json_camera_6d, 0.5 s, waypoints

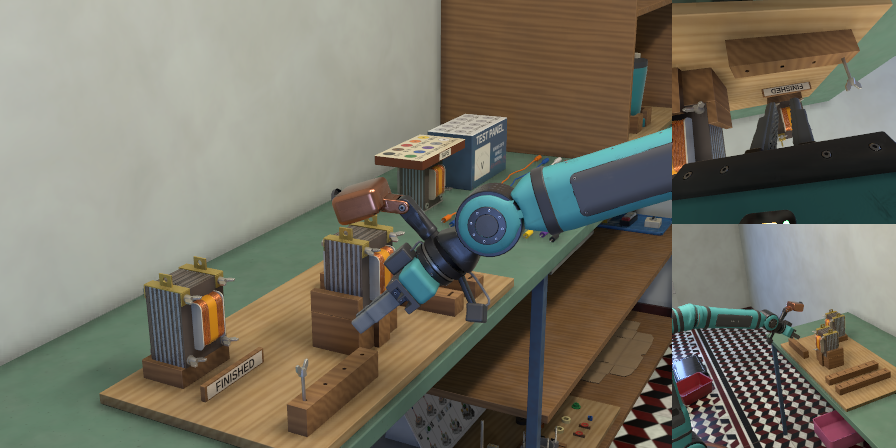R 39 129 1281, -71 61 35, -25 25 -93, 16. Base. Camera 653, -3 -95 -31
{"arm": {"position": [0.039, 0.129, 1.281], "rotation": [0.655, 0.755, 0.030, -0.249, 0.253, -0.935], "gripper": 0.016}, "base": [0.000, 0.000, 0.000]}

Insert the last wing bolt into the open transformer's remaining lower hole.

{"arm": {"position": [0.008, 0.125, 1.233], "rotation": [0.834, 0.173, 0.524, 0.400, 0.463, -0.791], "gripper": 0.016}, "base": [0.000, 0.000, 0.000]}
